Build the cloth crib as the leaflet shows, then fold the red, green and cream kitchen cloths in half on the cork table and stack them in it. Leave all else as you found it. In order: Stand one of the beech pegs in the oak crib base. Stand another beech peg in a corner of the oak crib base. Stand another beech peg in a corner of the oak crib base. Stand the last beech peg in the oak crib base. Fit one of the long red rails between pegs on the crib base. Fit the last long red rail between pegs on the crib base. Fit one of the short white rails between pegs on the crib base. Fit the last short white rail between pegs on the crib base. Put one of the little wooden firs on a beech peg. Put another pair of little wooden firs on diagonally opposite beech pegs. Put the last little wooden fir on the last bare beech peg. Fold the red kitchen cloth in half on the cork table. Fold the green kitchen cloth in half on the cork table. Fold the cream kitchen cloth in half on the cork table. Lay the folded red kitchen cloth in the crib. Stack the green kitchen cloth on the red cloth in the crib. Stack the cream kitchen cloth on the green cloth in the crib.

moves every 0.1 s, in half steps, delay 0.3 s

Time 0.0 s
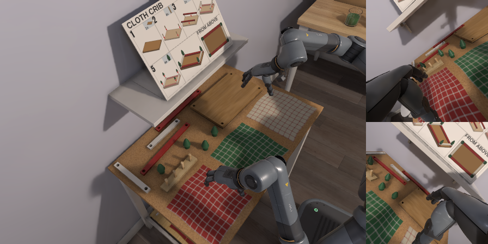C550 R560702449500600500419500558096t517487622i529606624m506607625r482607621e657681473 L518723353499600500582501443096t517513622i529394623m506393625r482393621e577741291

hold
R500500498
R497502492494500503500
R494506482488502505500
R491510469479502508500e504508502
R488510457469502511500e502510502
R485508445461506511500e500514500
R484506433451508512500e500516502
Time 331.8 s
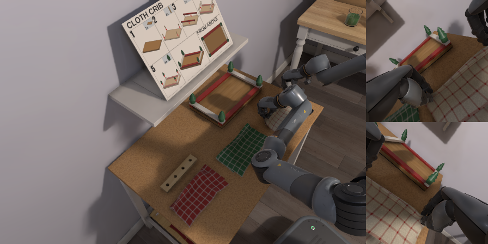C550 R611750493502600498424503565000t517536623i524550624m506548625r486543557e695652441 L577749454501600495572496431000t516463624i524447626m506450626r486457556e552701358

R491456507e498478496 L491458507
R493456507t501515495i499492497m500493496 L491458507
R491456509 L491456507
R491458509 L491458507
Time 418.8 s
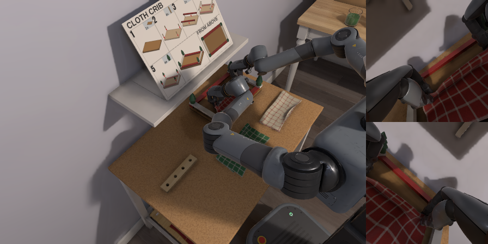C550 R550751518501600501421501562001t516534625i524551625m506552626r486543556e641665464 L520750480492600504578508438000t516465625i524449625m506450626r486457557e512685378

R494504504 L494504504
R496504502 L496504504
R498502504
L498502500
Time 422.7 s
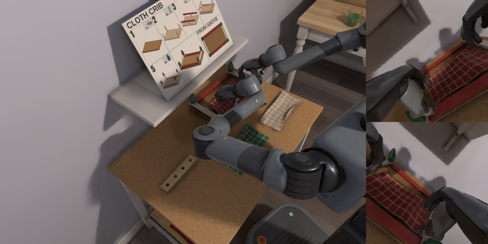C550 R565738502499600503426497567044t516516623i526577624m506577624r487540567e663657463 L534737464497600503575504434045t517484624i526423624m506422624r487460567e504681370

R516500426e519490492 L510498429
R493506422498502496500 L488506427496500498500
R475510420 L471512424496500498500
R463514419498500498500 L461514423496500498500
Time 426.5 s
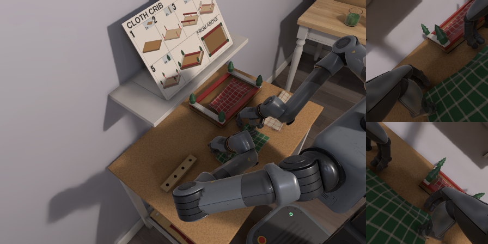C550 R553759442503600498427503568044t516516623i526577624m506577624r487540567e646675463 L520757408500600497572498431045t517484624i526423624m506422624r487460567e490679321

R502504500
L500504500
hold
hold
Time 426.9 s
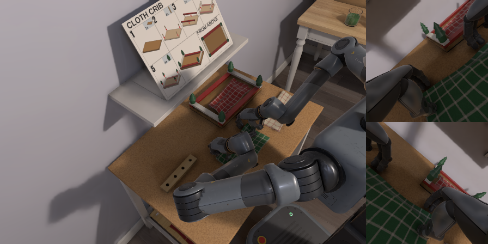C550 R553760442503600499427503568044t516516623i526577624m506577624r487540567e646675463 L520759408500600498572499431045t517484624i526423624m506422624r487460567e490680321

R500504500
hold
Ri500500501 Li500499501
Rt501499500
Ri500501501
Rt500503500i500497500m500498500 Lt500497500i500503500m500502500
Rt500505500i499494499m500495500 Lt500495500i499506500m500505500
Lt500495500
Rt500504500m500496500 Lt500495500i499507499m500505500
R502504500t500504500i500496500m500496500 Lt500496500i499508499m500505500
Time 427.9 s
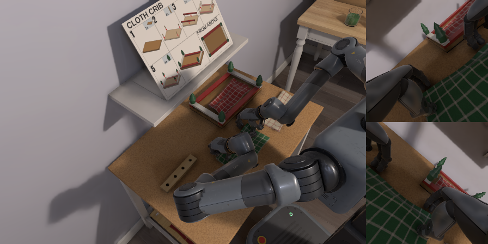C550 R553760442502600499427502568043t517517623i526576625m506576624r487540567e646675463 L520759408499600498573499431043t517483624i526424625m506423624r487460567e490680321

Ri500496500m500496500 Lt500496500m500505500
Rt500504500i500496500m500496500 Lt500495500i500505500m500505500
Rt500505500i500496500m500496500 Lt500495500i500504500m500505500
Ri500496500m500496500 Lt500494500i500504500m500505500
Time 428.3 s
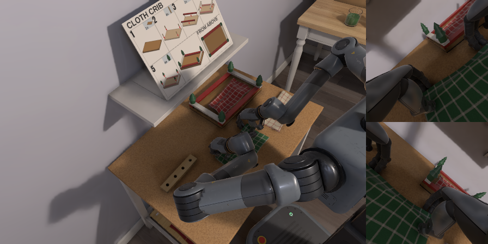C550 R553760442502600498427503568034t517520624i526572624m506570624r487540567e646675463 L520759408500600498573499431031t517478624i526431625m506430624r487460567e490680321

Rt500505500i500496500m500496500 Lt500494500i500505500m500505500
Rt500506500i500495500m500496500 Lt501493499i500505500m500505500
Rt500506500i500495500m500496500 Lt501492499i499505500m500505500
Rt500507499i500495500m500495500 Li499506500m500506500
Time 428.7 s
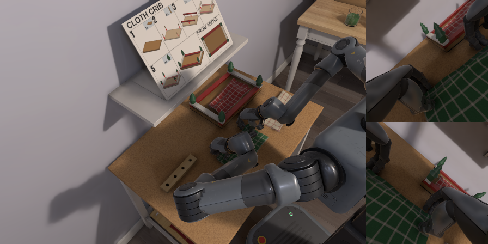C550 R553760442503600498427503568026t517523624i525567625m506565624r487540567e646675463 L520759408500600497572498431023t516475624i525436625m506436625r487460567e490680321

Rt500502499i500495500m500495500 Lt500494500i499507500m500506500
Ri499495500m500495500 Lt500496500i499508499m500506499
Ri499494500m500495500 Lt500496500i499509499m500506499
Ri499494500m500495500 Lt500495500i499509499m500506500
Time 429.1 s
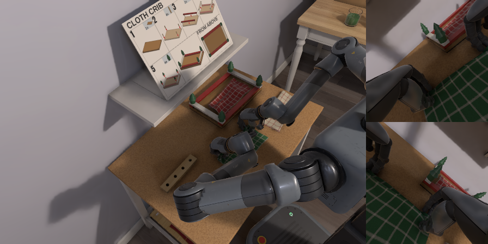C550 R553760442503600498426503568019t516526624i525563625m506560624r487540567e646675463 L520758409500600498572499431012t517468623i525439626m506440625r487460567e490680321

Ri499493499m500495500 Lt500495500i499508499m500505500
Ri499492499m500495500 Lt500494500i499508498m500506500
Ri499492499m500495500 Li500505499m500507499
Ri499493499m500495500 Lt501492498i499507498m500505498
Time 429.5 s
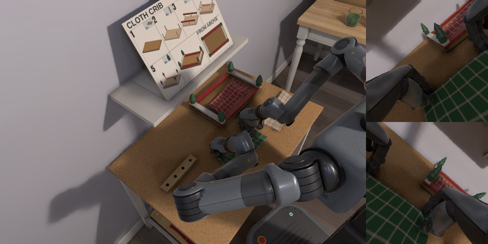C550 R553760442502600499426503568014t516526623i524558626m506554625r487540567e646675463 L520758409500600498572499431003t517465624i524445626m506446626r487460567e490680321

Rt500504500i500496499m500498499 Lt501487496i499510497m500507496r500500497
Rt501509499i500495498m500497498r500500498 Lt501485495m500508495
Rt501513498i500494498m500496497r500500497 Lm500507496r500500497
Rm500495498 Lr500500497
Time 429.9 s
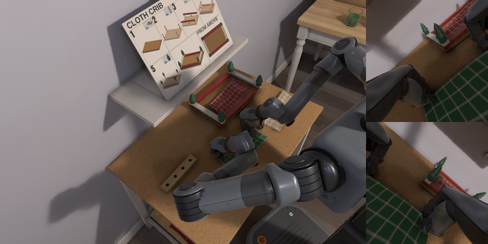C550 R553760442502600498427503568007t517526623i524551625m506549625r487540567e646675463 L520758409500600498572499431000t516464625i524448625m506449626r487460566e490680321

Rt501511497i500497499m500495498r500500497 Lr500500497
Rr500500497 Lr500500497
Rt501511498m500495498r500500497 Lr500500497
Rr500500497
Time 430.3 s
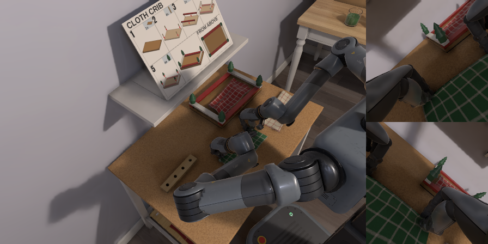C550 R553760442503600498426503568001t517530623i523547624m506548624r487540563e646675463 L520759409500600498572499431000t516459623i524452624m506453624r487460562e490680321

Ri500496499 Lr500499498
Rt501512497r500501497 Lr500499498
Rt501513497i500495498m500494497 Lt503490497i499507498m500504498
R500502502t501515495i499494497m500493496 L500502498t503488496i499508497m500505497r500499499
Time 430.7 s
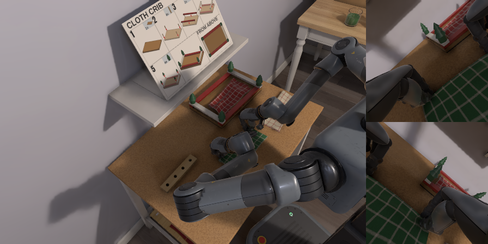C550 R553760442503600498426503568001t517530624i523547624m506548625r487540560e646675463 L520759409500600498572499431000t515459623i524451624m506453624r487459559e490680321

R500496502r500501499 L500496498t503487496
R500488502 L498488498r500499499
R500480500t501515496r500501499 L498480500
R500476498e498482502 L500476500
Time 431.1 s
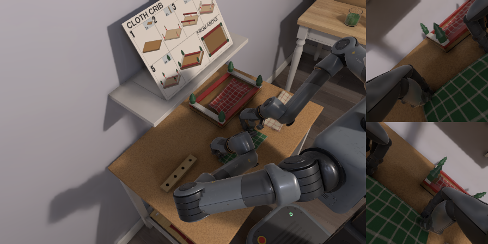C550 R553760442503600498427503568000t517531624i524547624m506548625r487541557e646675463 L520758408500600497572498431000t516458623i524451625m506453624r487458557e490680321

R500474498e498480502 L502476498
R500474500e502484502 L500474498
R500474502e502482502 L500474500
R502474500 L500474502
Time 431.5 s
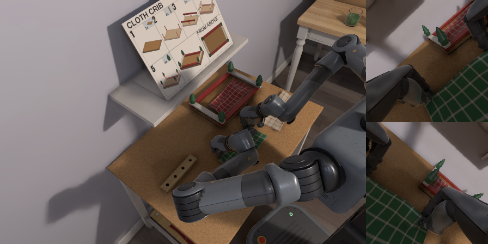C550 R553755442503600498427503568000t517532624i524548624m506548625r486543556e646672464 L520754408500600497572498431000t516459623i524451624m506453624r486457556e490677320

R500474500 L502474500t501500500i500498500m500497501r500501502
R500474500 L500474500r500502505
R500474500 L500474500i500499500m500498500r500502507
R500478500 L500478500t501497499i500500499r500501506
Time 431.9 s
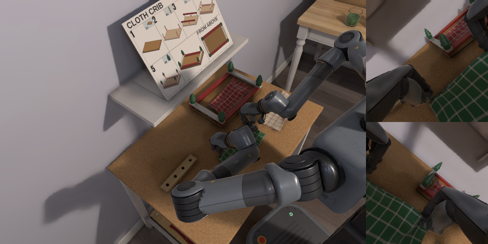C550 R553749442503600498427503568000t517532624i524548624m506548625r486543556e647668464 L520748408500600497572498431000t516459623i524450625m506452624r486458557e489674319

R500482500 L500484500t502495498i500500499m500501499
R500486500 L500488500t502494498i500501499r500500501
R500492500 L500490500t502492498i500502499m500503499r500500499
R500494500 L500494500t502490497i500502498m500503498r500500497
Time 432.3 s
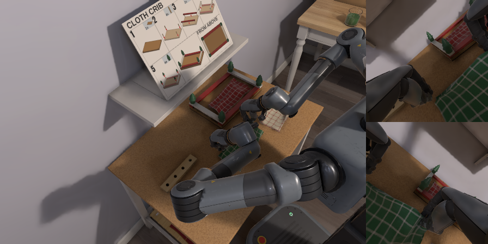C550 R553744442503600498427503568000t517532624i524548624m506548625r486543556e648666464 L520743408500600497572498431000t515460624i524451624m506450624r487460564e489672318

Lt502491498m500502499
L500498500t502494498i500500499m500501499r500499498
Lr500499500
Lt502496499m500501500r500500501
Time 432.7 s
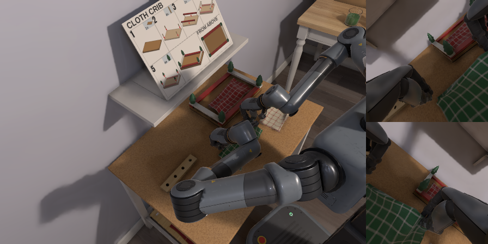C550 R553743442503600498427503568000t517532624i524548624m506548625r486543556e648665464 L520742408500600497572498431000t515459623i524451624m506451624r487460562e489671318

Lt502493498i500501499m500502499
Li500501499r500500499
Lt502494498i500500499m500501499r500500499
Lm500501499r500499500
Lt502493498i500501499m500502499r500500501
Lt503491498i500502499m500503499r500499500
Lt503491497r500500499
Lt502494498i500500499m500501499
Lt502496499i500499500m500500499r500501500
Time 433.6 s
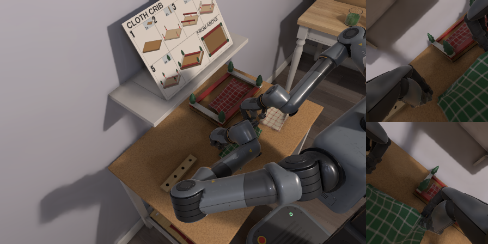C550 R553743442503600498427503568000t517532624i524548624m506548625r486543556e648665464 L520742408500600497572498431000t515460623i524451624m506450624r487459561e489671318

Lt502493498i500501499m500502499r500501501
Lt503491497i500502499
Lt503492497i500501499r500499499
Lt502493498i500501499r500499499
Lt502492498
Lt503491498i500502499m500503499r500500499
Lt503493498i500501499m500502499
Lt502496499i500499500m500501500r500500501
Lt502497499m500500499r500501503
Lt502496499r500501503
Lt502495498m500501499r500501502
Lt502492497i500501499m500502499
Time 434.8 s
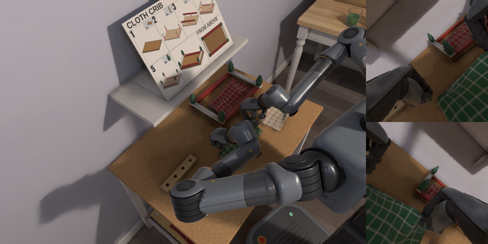C550 R553743442503600498427503568000t517532624i524548624m506548625r486543556e648665464 L520742408500600497572498431000t515460624i524451624m506450624r487459561e489671318

Lt502491497m500503499r500499499
Lt503489496i500503498m500504498r500499498
Lr500500497
Lt503489497r500500497
hold
Lr500499498
